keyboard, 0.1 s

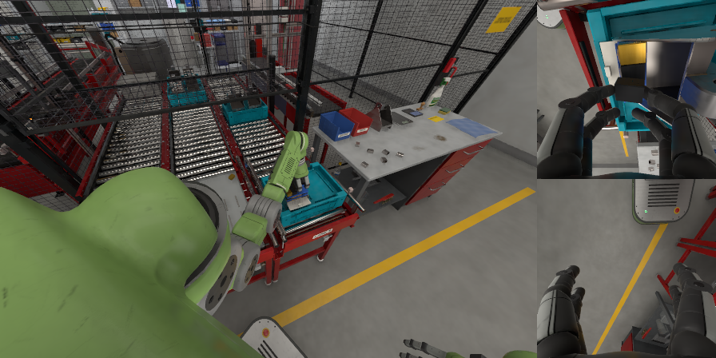R 433 680 -45, 0 100 0, -73 0 68, 126, tips 18 -74 147, 18 74 147, -18 74 147, -18 -74 147. L 154 640 584, 20 98 2, -24 2 97, 31, tips 18 24 146, 18 -24 146, -18 -16 145, -18 16 145. Base. Head 43 46. Camera 883, 0 72 70, 100 0 0

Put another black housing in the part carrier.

L> d5 f3 w3 q2 x15
